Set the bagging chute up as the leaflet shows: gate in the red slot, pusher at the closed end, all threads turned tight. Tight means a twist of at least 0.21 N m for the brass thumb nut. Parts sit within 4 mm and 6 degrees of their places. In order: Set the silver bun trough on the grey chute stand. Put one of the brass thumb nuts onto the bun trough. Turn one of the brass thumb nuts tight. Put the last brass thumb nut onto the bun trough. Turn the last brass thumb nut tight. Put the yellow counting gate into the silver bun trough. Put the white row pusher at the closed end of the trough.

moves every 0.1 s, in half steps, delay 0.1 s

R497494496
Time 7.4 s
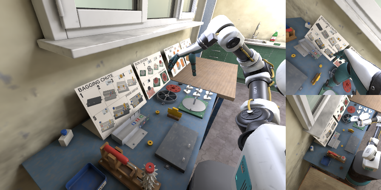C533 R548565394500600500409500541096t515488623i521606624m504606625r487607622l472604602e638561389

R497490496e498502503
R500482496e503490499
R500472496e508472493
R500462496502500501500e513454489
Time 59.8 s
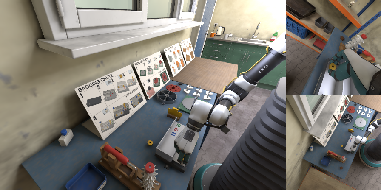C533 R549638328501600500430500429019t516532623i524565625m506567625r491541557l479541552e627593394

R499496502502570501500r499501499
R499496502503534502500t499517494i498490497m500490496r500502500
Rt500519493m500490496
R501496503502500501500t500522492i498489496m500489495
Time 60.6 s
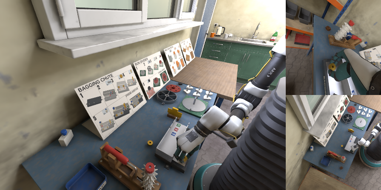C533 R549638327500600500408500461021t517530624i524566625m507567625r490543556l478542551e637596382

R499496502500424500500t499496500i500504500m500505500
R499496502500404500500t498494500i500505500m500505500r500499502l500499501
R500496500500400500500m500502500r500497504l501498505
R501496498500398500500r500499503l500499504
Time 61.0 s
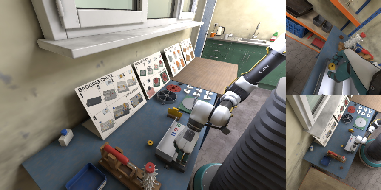C533 R548638328500600501449501414033t516524624i524572625m507572625r490542558l478540553e624591396

R502496497498394499500r500499507l500499503
R502496497498392499500l500500502
R501494498498390499500t500499500
R501494498499388497500r500500502l500500502
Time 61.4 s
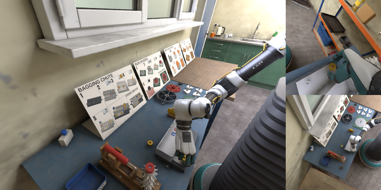C533 R548638328499600501522502402034t515522624i524572625m507572625r490541565l478540556e608585392

R501494498499386497500
R501492498497400498500l500500502
R501492498497440498500m500500501
R500494500498476499500t498497501l501500501
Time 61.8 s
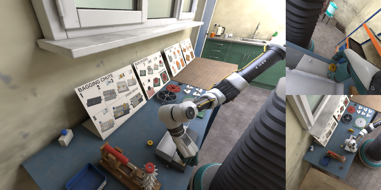C533 R549638328499600500575500434032t517524624i524572625m507572625r490541566l478540558e599582377

R501496503500494500500t498496501
Rt497496501l501499501
R500496500500500500500t499504500i500493500m500494499
R500494500500504500500t500505500i500491500m500494500
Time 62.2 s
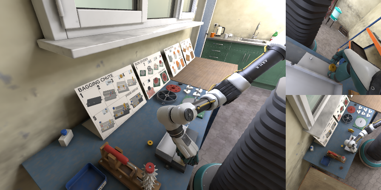C533 R549638328500600500578501437032t515524624i524572625m507571626r490541566l479539560e598581374

R500494500498506499500t500505500i500496500m500495500
R502496501498500499500t500502500m500499500
R502496501499496502500t501512496i499494498m499493497r500500499l500500499
R503496499500500500500t503526490i498486496m499486494r500500497l500500497
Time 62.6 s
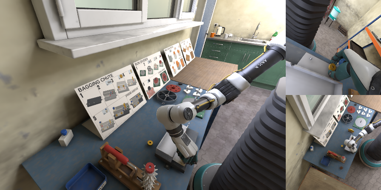C533 R548637328500600500577500436022t515530624i524566625m506568626r490541566l479539560e598581375

R503496499500518500500t503530487i498484495m499483493l501500497
R503496499500558500500t503530487i497484495m499482493r500500497
R502496501501592503500i497485495r500500497l501501497
R502496501499606502500t502530487i497484495
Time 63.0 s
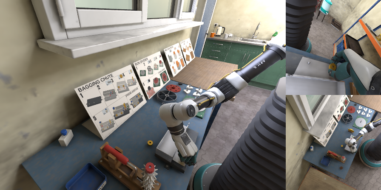C533 R549638328500600501548501412018t517532623i524565625m505567625r490540562l480539556e603584386

R500496500499608502500t501528488i498484495r500500497l500500498
R501496498499608502500t501526489i498486495m501484493r500500497l500500498
R501498498499604502500t500522492i498488496m501486494l500500498
R500496500499602502500t499519493i498489497m500488495r500501497l500501498
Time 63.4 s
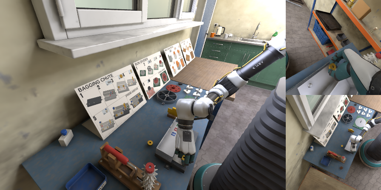C533 R549638328500600500474500404019t516532624i525564625m507567625r491540559l479540553e618588398

R500496500502602501500t499517494i498491497m499489496
R500498500502604501500t499516495l500501499
R499498502502602501500t499515495r499501499l500501499
R499496502502580501500t498511496i498494498m500492497
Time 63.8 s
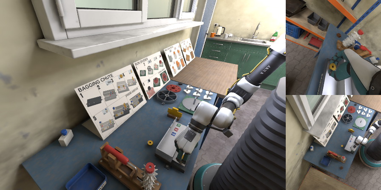C533 R549638328501600499420500440019t516532624i525565625m506567625r491541557l479541551e630594391

R499496502503540502500t498514495i498492498m500490496r499501499
Rt499519493i498490497m500488495r500501499
Rt500525490i498487496m499486494
Rt501526490r500501500
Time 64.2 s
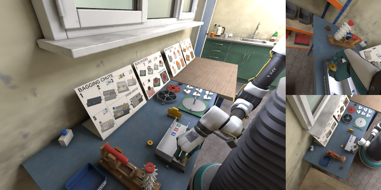C533 R549638327501600500407500463019t516531624i525564625m507566625r490542556l478541551e637596382

R500496504502496501500t500513496i498494498m500493498
R498496503502488501500t500499500i499500500m501500500r500499500
R497496505502464501500t500497500i500503500m501502500r500499500
R498498503502430501500t499496500i500504500m500504500
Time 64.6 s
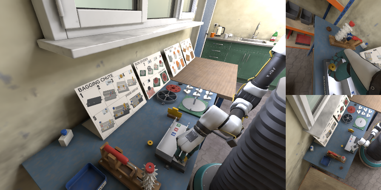C533 R549638327500600500409500458022t517529624i524565625m507567625r490542556l478541551e636596383

R501498503500406500500t498494500i500506500m500506500r500499502l500499501
R502496501501400498500t499494500i499505500m499503500r500497503l500498505
R501496498500396500500i499502500r500499506l500499504
R502496497498394499500r500500504
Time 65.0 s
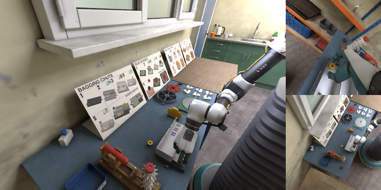C533 R549638329500600502453501412034t516523624i524572625m506572625r490540559l478540554e625592395

R501496498499394497500r500500503l501500502
R501494498498392499500r500500502l500500502
R499494497498388499500r500500502l500500502
R499494497498386499500r500500502l500500502
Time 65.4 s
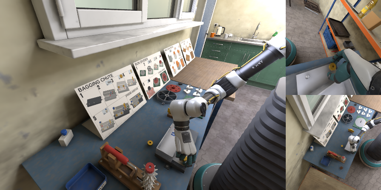C533 R548638328499600501528502404035t515522624i523571625m506572625r490540563l478540557e609586393

R501492498499394497500r500500502
R501492498499430497500t498498501r500500502l500500501
Rl501500501
Rt497496501
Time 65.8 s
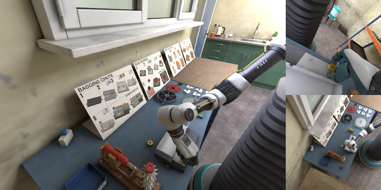C533 R548638328499600500577501436032t517524624i523571625m506572625r490540566l478540558e598581375

R503496504498498499500
Rt498495500l500499501
hold
R500496500t500504500i500496500m500495500
R500496500500502500500
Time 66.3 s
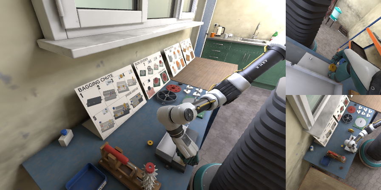C533 R549638328500600500578500437033t515524624i523571625m506572625r490540566l479539560e598581374

R500496500500506500500t500505500i500496500m500495500
R502496501498502499500t500504500i500496500m500499500
R502496501497496501500i500496500
R503496499499498502500t501506498i500498499m500496498
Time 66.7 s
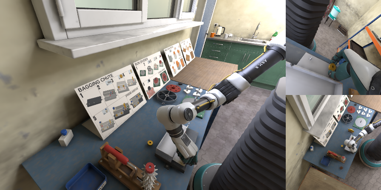C533 R548638328500600500576500435024t515529624i524567625m506568626r490540566l479539560e598581375

R503496499502512501500t502522492i499490497m500487495r500501498l500501498
R502498501500550500500t503526490i498487496m500485494r500500497l501500497
R502496501500588500500r500500497l501500497
R503496502500606500500t503526490i498487496m499485495r500500497l501501497
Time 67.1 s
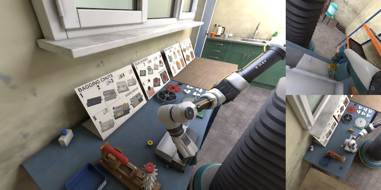C533 R548638328500600500567501425020t515531624i524566625m507567625r490540564l479539558e600582379

R504496500499608502500t504530487i498484495m499483493r500500497l501500497
R503496499499606502500t505532486m499482493r500500497l500500498
R503496499499604502500t504529488i497485495m499483493r500500497l500500498
R501496498499604502500t504526489i497486495m499484493l500500498
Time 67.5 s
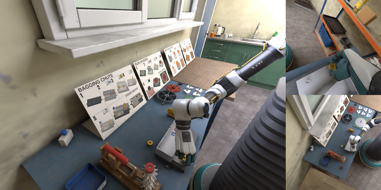C533 R549638328500600501496501400019t514532624i525565625m507567625r491540560l479539555e612587396

R501496498501602503500t504524490i497488496m499486494r500501497l500501498
R501496498502602501500t503521492i497489496m499488495
R500496500502604501500t503520493i497490497m500489496l500501499
R500496500501586503500t502519493r499501499l500501499
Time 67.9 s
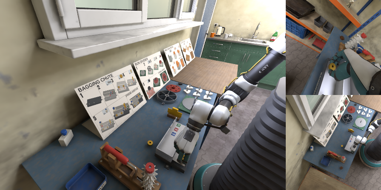C533 R549638328501600500429501430019t515532624i524566625m506566625r491541557l479540552e630594392

R500494500501548503500t502520493i498488497
R500496500502516501500r499502499l500501499
R499496502
hold
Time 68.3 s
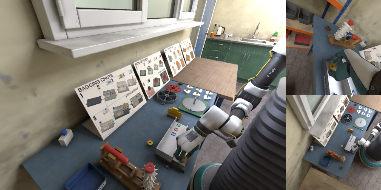C533 R549638328501600500407500463020t516531624i524565625m507566625r490542556l478542551e637596382

R499496502502496501500t500513496i499493498m500493498
R500496500502490501500t500502500i500499500m500499500r500499500
R497496501502470501500t500498500i500502500m500502500
R499496502500438500500t499497500i500504500m500504500
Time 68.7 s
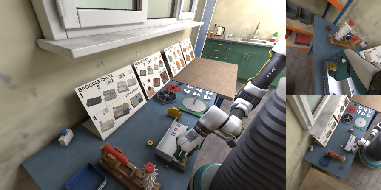C533 R549638328500600500408500461021t516530624i524566625m507566625r490542556l478542551e636596383

R500498500500410500500t499493500i500507500m500507500r500500502l500499501
R501498498500400500500t498493500m500504500r500500504l500498504
R501496498500398500500t499495500i499502500r500499503l501497504
R503496499498396499500t499499500r500499506l501499505
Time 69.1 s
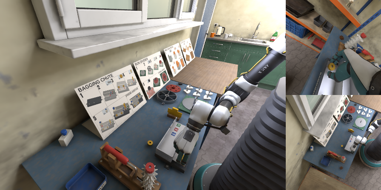C533 R548638328500600501442501418034t516523625i524573625m507572625r490542558l478541552e626592394

R501496498499394497500
R501494498499390497500i500499500r500500504l500500503
R501494498498388499500r500500502
R501494498498388499500r500500502l500500502
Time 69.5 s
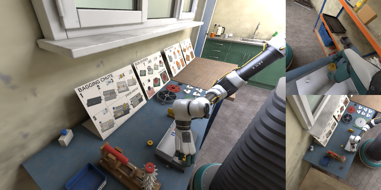C533 R548638328499600502515502401035t515522625i523572625m507572625r490541564l479539557e609586393

R501494498498390499500
R502492497499422497500
R501494498499464497500t499497500
Rt499496500
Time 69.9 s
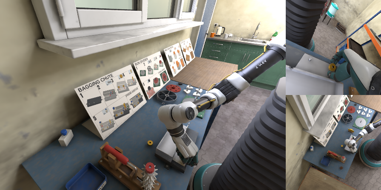C533 R548638328499600500577501436032t516525624i524572625m507572625r490541566l478539559e598581374

hold
Rt499501500i500496500m500496500
R502496501500504500500t500504500i500495500m500495500
R502496501500506500500i500495500m500495500
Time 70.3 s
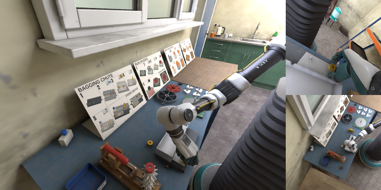C533 R548638328500600500578500437031t515525624i524571625m507571625r490541566l478539559e598581373

R502498501t500504500i500495500m500495500
R502498501500496500500t500501500i500499500m500498500
R502496501500498500500t501513496i499493498m499492497r500500499l501500499
R502498501500506500500t503527489i498486495m499485493r500500497l501500497
